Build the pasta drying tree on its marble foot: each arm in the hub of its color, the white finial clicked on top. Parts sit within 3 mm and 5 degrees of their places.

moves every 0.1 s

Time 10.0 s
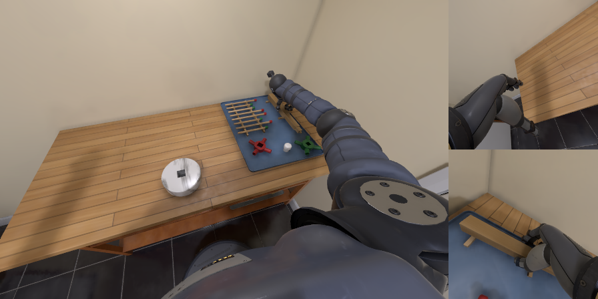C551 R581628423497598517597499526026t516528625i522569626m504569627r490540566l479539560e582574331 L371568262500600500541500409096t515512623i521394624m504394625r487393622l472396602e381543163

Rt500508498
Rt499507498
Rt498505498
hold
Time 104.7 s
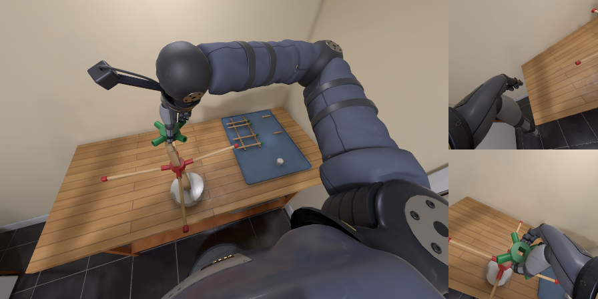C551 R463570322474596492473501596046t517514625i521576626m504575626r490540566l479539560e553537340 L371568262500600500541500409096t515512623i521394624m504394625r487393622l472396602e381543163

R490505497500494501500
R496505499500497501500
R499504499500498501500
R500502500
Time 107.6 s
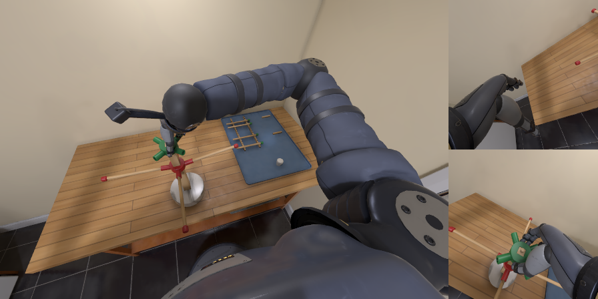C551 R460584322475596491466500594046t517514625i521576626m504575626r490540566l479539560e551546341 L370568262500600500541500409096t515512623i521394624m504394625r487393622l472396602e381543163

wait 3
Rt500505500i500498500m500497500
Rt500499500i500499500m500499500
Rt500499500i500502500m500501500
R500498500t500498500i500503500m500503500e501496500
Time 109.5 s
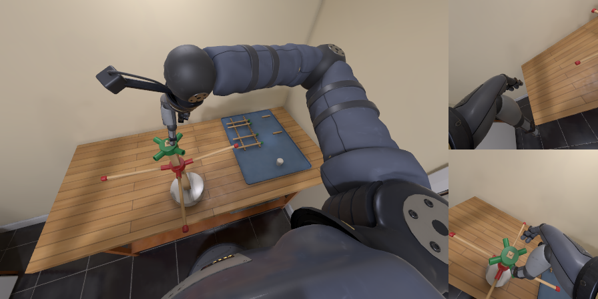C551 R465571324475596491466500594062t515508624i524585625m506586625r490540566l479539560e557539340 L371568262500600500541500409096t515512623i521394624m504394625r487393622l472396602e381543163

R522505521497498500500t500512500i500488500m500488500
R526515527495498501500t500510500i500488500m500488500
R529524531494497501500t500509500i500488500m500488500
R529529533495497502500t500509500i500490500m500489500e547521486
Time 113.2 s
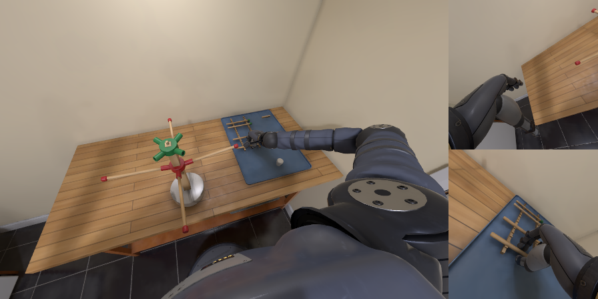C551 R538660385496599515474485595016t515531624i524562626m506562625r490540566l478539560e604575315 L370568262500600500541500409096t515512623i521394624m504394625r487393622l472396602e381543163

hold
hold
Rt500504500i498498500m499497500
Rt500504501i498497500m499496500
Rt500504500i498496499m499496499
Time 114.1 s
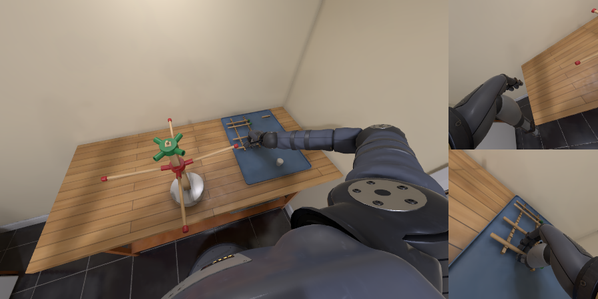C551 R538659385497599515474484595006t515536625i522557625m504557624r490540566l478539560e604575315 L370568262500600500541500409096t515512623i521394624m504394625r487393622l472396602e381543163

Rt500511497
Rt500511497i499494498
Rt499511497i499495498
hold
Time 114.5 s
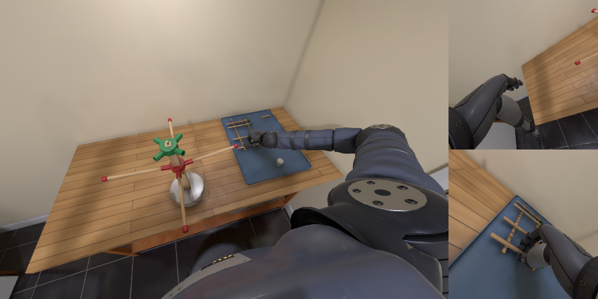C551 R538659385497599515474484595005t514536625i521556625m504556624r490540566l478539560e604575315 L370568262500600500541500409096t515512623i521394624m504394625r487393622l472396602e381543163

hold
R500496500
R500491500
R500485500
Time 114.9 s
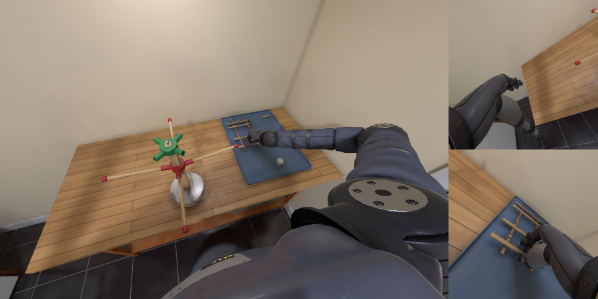C551 R538657385497599515474485595005t514536625i521556625m504556624r490540566l478539560e605574315 L370568262500600500541500409096t515512623i521394624m504394625r487393622l472396602e381543163

R500484500e505488500
R500489500
hold
hold
hold
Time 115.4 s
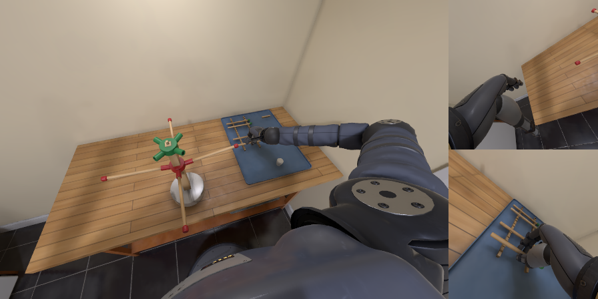C551 R538653385497599515474485595005t514536625i521556625m504556624r490540566l478539560e606571315 L370568262500600500541500409096t515512623i521394624m504394625r487393622l472396602e381543163

R499492500500497499500
R496483499500493497500
R489474499499489495500
R482468498498487493500
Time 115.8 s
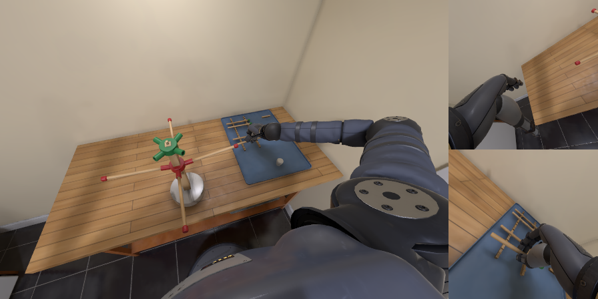C551 R536647385499599514465486593005t514536625i521556624m504556624r490540566l478539560e607568315 L370568262500600500541500409096t515512623i521394624m504394625r487393622l472396602e380543163

R475465497498485491500
R470464496498483491500
R467463495498483491500
R465464494498483491500
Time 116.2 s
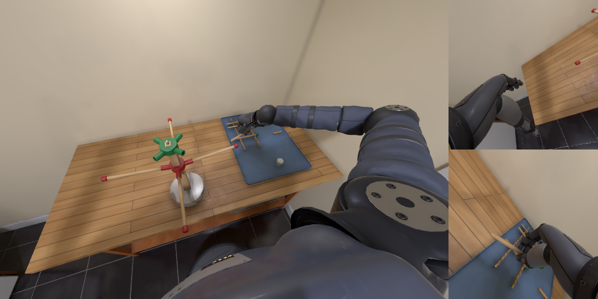C551 R524631383509599513443495582005t514536625i521556624m504556624r490540566l478539560e603563320 L370568262500600500541500409096t515512623i521394624m504394625r487393622l472396602e380543163

R462466492498483491500e477487520
R461468490498483491500
R461470489499483491500
R461472487500483491500
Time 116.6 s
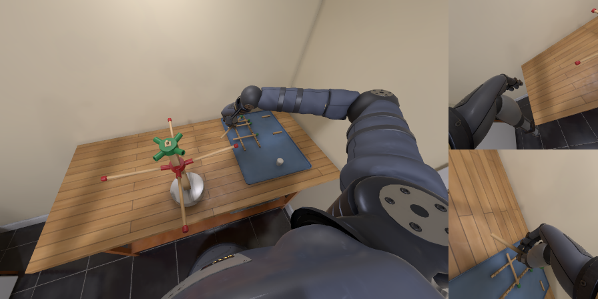C551 R508617379519597514424506564005t514536625i521556624m504556624r490540566l478539560e592558329 L371568262500600500541500409096t515512623i521394624m504394625r487393622l472396602e380543163

R461474485500483491500
R461476483500483492500
R461478482501483492500
R460480481502483492500e463485514
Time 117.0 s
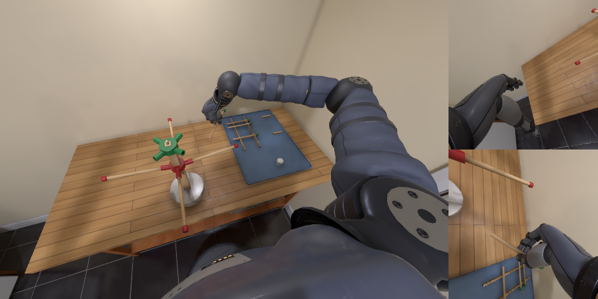C551 R491606372528594521411517543005t514536625i521556624m504556624r490540566l478539560e578554336 L370568262500600500541500409096t515512623i521394624m504394625r487393622l472396602e380543163

R461482480502483492500
R462483480502483493500
R462484480502482493500
R462484480502482493500
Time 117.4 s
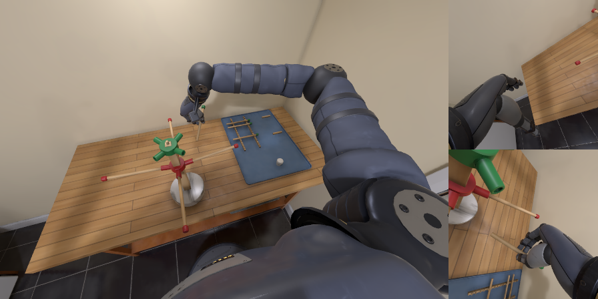C551 R474598364531589532405526519005t514536625i521556624m504556624r490540566l478539560e561548340 L371568262500600500541500409096t515512623i521394624m504394625r487393622l472396602e381543163

R463486480502482493500
R463486480502483493500e460486500
R463487481501483493500
R464486482501482493500
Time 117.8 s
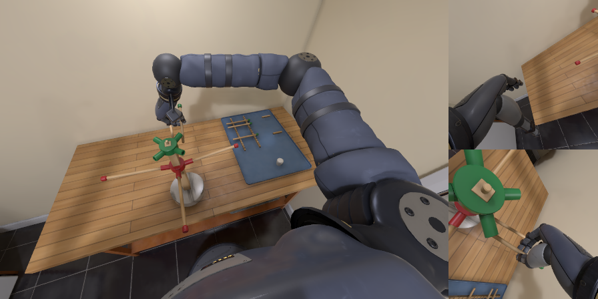C551 R458592356531585542407537494005t514536625i521556624m504556624r490540566l478539560e544543341 L370567262500600500541500409096t515512623i521394624m504394625r487393622l472396602e380543163

R465487483501482493500
R466487483501482494500
R468488484501482493500
R469488484501483493500
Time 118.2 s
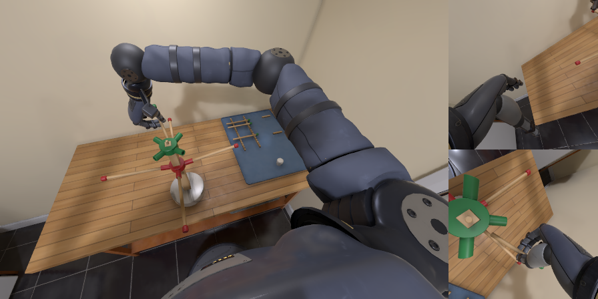C551 R443586349527581552417547471005t514536625i521556624m504556624r490540566l478539560e527539337 L370567262500600500541500409096t515512623i521394624m504394625r487393622l472396602e380543163

R470489485501483493500
R472489485500482493500e466492485
R476490486500482493500e468490484
R481492487501483493500e473494485
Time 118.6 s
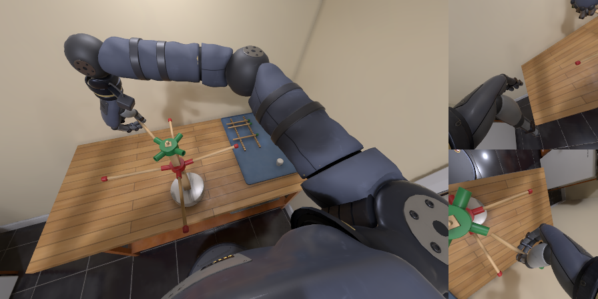C551 R430582343522578559433556451005t514536625i521556624m504556624r490540566l478539560e512536331 L371568262500600500541500409096t515512623i521394624m504394625r487393622l472396602e381543163

R488494488501486494500e479496488
R494496491500488495500
R499498494500491496500
R502500495500495497500
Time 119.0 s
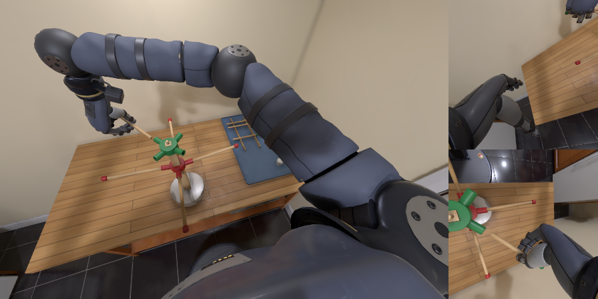C551 R426580339517576563448561440005t514536625i521556624m504556624r490540566l478539560e506535327 L371568262500600500541500409096t515512623i521394624m504394625r487393622l472396602e381543163

R503500498500497498500
R502500499
hold
R501500500500500500500
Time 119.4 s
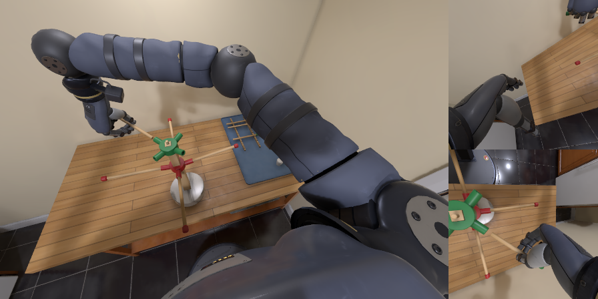C551 R427580338516576563451562438005t514536625i521556624m504556624r490540566l478539560e506535327 L371568262500600500541500409096t515512623i521394624m504394625r487393622l472396602e381543163

R501500500
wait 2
R503501499499500499500
R505501498499500497500
R505501498
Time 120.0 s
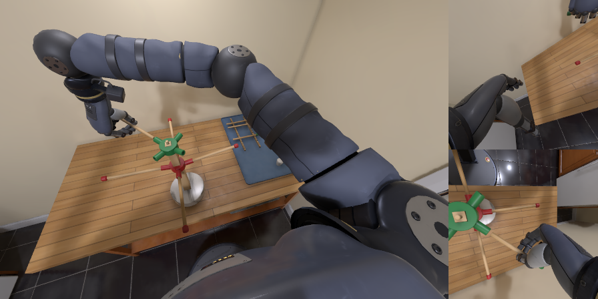C551 R428580338518576562452562438005t514536625i521556624m504556624r490540566l478539560e506535327 L371568262500600500541500409096t515512623i521394624m504394625r487393622l472396602e381543163

hold
hold
R501500500
hold
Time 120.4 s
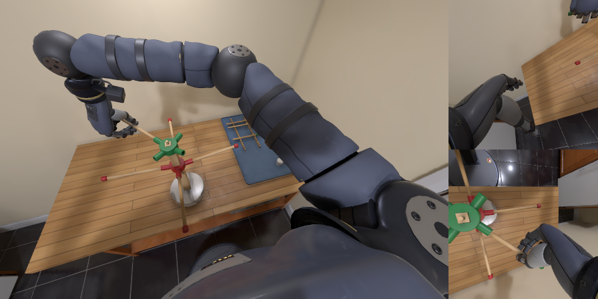C551 R429580337518576562453563438005t514536625i521556624m504556624r490540566l478539560e506535327 L371568262500600500541500409096t515512623i521394624m504394625r487393622l472396602e381543163

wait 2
R500500499
R501500499499501500500
R502500498
R505501498
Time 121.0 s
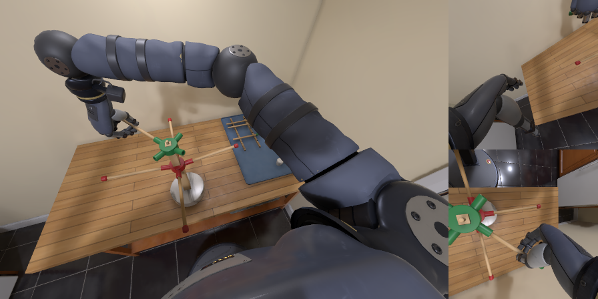C551 R429580337519576562452562438005t514536625i521556624m504556624r490540566l478539560e507535327 L371568262500600500541500409096t515512623i521394624m504394625r487393622l472396602e381543163

R508502495
R511502494
R512502494
R512502494
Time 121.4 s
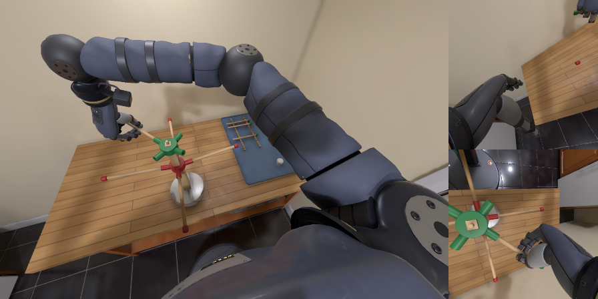C551 R433581334519576562452562438005t514536625i521556624m504556624r490540566l478539560e510536330 L370568262500600500541500409096t515512623i521394624m504394625r487393622l472396602e381543163

R508501496
R503500498
R501500499
hold
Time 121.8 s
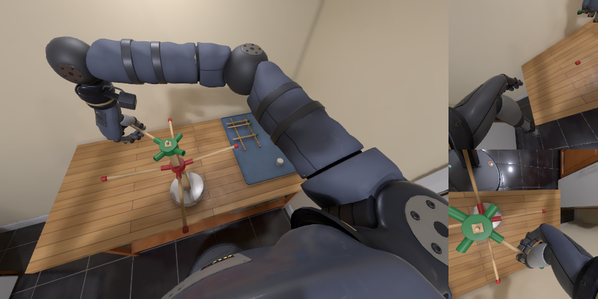C551 R435582333519576562452562438005t514536625i521556624m504556624r490540566l478539560e512536331 L370568262500600500541500409096t515512623i521394624m504394625r487393622l472396602e381543163

hold
hold
R500499500t499503499i500497500m500496499
R500498499t500501500i500499500m500498500
R500498498t500499500i500500499m500501500
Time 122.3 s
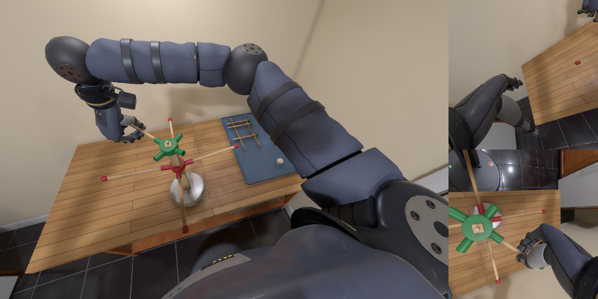C551 R435581333519577562452562438007t514534626i521556625m504556624r490540566l478539560e512536331 L370568262500600500541500409096t515512623i521394624m504394625r487393622l472396602e381543163

R500497497t500499500i500502500m500502500
R499493495t500498500i500504500m500504500
R498488492500501501500t500497499i500505500m500504500
R499483490500506503500t500495499
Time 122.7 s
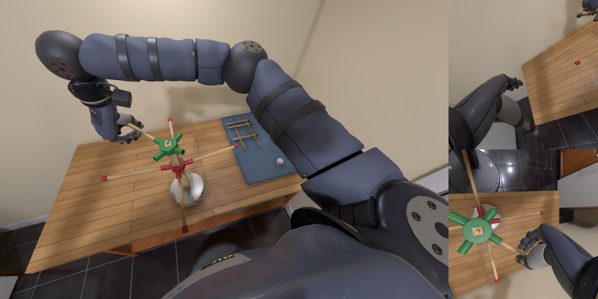C551 R435578331519577561452562438013t514532626i521560625m504560624r490540566l478539560e511534330 L370568262500600500541500409096t515512623i521394624m504394625r487393622l472396602e380543163

R503480492499511506500t501497499i501501500m501501500
R509482501499514508500t501500500i502500501m502501501e515488505
R516486509498516508500t501501500i502500501
R521491516498516509500
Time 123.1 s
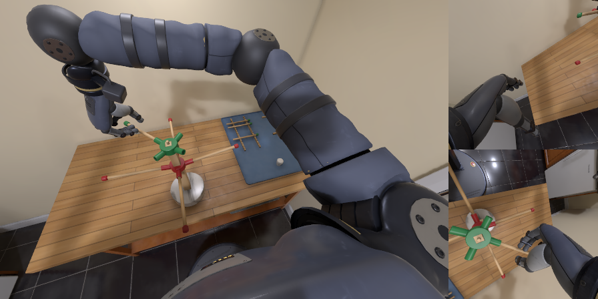C551 R439571330522580556434555448017t515530625i523562625m506562625r490540566l478539560e518530332 L371568262500600500541500409096t515512623i521394624m504394625r487393622l472396602e381543163

R523495520498516509500t500501500
R525499522498517509500
R526502523498517509500
R527506525499516508500
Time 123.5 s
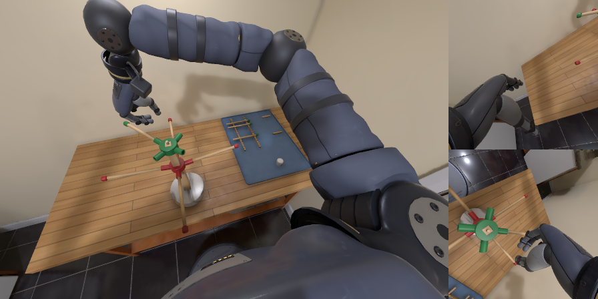C551 R449570339524584548416543466016t515531625i523562626m506562625r490540566l478539560e533532337 L371568262500600500541500409096t515512623i521394624m504394625r487393622l472396602e381543163

R528510526499516508500
R529514526499516508500e539511506
R529518526499516508500e539513504
R529522526499516508500e538515502
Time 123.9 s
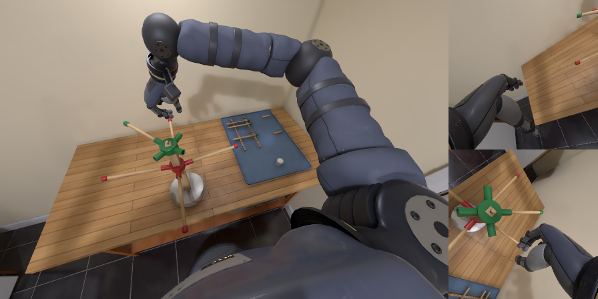C551 R461576350524588541406532487016t515531625i523562626m506562625r490540566l478539560e550538340 L370568262500600500541500409096t515512623i521394624m504394625r487393622l472396602e381543163

R530525526499517508500
R530528526499517508500
R530530526500516507500
R531532525500516507500
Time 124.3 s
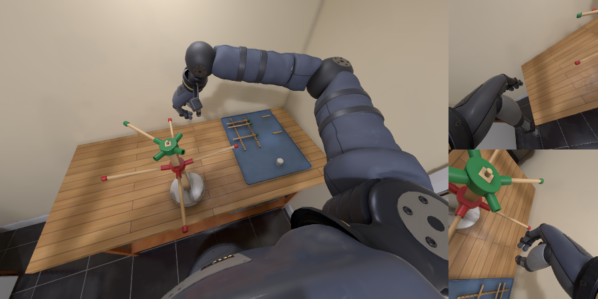C551 R474589361523591534403520511016t515531625i523562626m506562625r490540566l478539560e566546339 L370568262500600500541500409096t515512623i521394624m504394625r487393622l472396602e381543163

R531534525500517508500
R531534524499517508500
R532534524499517507500
R533535524500517507500e526513489
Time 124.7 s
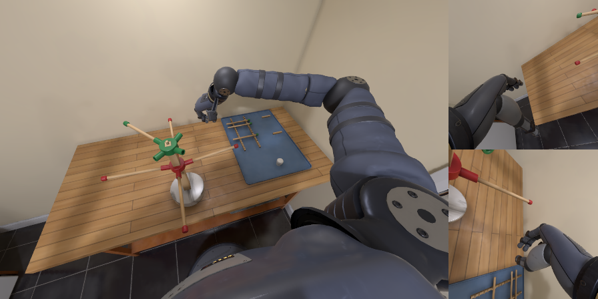C551 R488603372520594527407509536016t515531625i523562626m506562625r490540566l478539560e580555335 L370568262500600500541500409096t515512623i521394624m504394625r487393622l472396602e380543163

R533535524500517508500e525512488
R533533523500516508500e524514487
R533531523500516507500
R534530523499517507500
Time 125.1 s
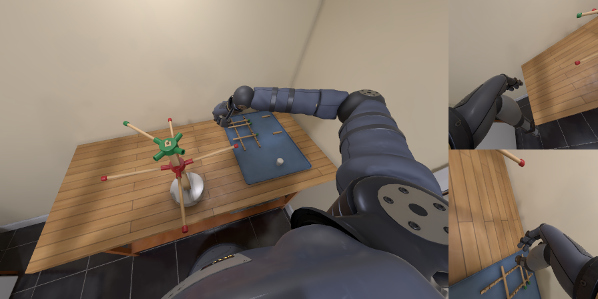C551 R502618382515596522418499558016t515531625i523562626m506562625r490540566l478539560e590561330 L370568262500600500541500409096t515512623i521394624m504394625r487393622l472396602e380543163

R534529523499517508500
R534528521500517508500
R533528520500517508500
R533527520499516508500
